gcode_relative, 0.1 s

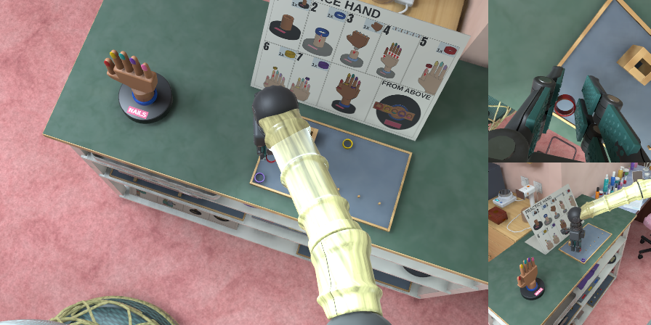R 750 -137 85, -1 -2 -100, 54 -84 1, 25. Camera 387 -281 1343, 23 14 -96, 51 -86 0

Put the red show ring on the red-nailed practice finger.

G91 G1 X-2.6 Y17.6 Z15.4 A-0.1 B0.1 C2.2 S21.0
